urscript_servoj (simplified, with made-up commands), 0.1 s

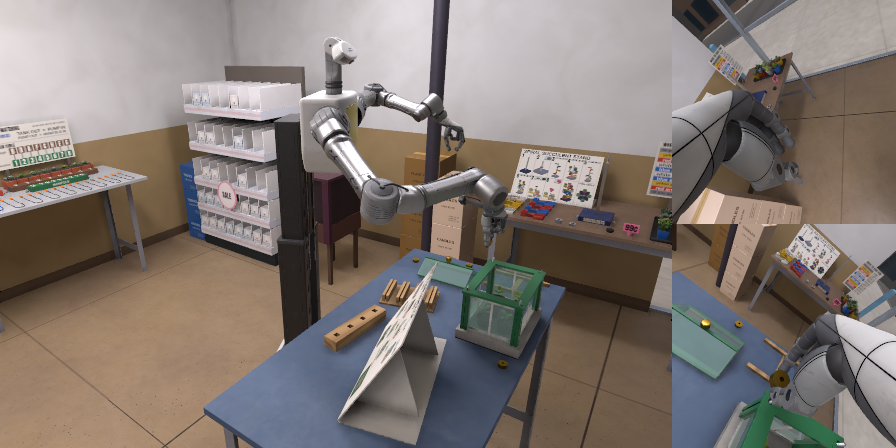R joints 37 56 -37 100 86 -64 -33, 634 -273 233, -1 1 -100, 37 93 0, 10, tips 16 33 134, 17 68 135, 7 48 68, -11 47 60. L joints 5 94 -14 133 52 -62 67, 523 457 385, 0 0 -100, -98 -19 0, 18, tips 16 -34 134, 26 -68 135, 7 -68 135, -11 -44 71. Torso joints 900. Base. Camera 441 -1721 851, -21 91 -37, 98 21 -2
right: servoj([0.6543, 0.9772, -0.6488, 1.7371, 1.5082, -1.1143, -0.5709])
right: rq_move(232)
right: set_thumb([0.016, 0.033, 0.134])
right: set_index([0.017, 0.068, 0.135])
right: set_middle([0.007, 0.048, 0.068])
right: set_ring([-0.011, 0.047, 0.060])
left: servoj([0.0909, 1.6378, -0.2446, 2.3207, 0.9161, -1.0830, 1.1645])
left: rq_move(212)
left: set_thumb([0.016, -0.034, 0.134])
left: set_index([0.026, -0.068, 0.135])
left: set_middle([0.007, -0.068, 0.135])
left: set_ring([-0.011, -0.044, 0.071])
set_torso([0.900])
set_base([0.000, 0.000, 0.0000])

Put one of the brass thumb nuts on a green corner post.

right: servoj([0.6759, 0.9597, -0.6510, 1.6706, 1.4998, -1.1123, -0.5832])
right: rq_move(255)
right: set_thumb([0.017, 0.046, 0.130])
right: set_index([0.019, 0.056, 0.131])
left: servoj([0.0883, 1.6396, -0.2424, 2.3214, 0.9171, -1.0814, 1.1651])
left: rq_move(211)
left: set_ring([-0.011, -0.044, 0.072])
set_base([0.000, 0.000, 0.0001])
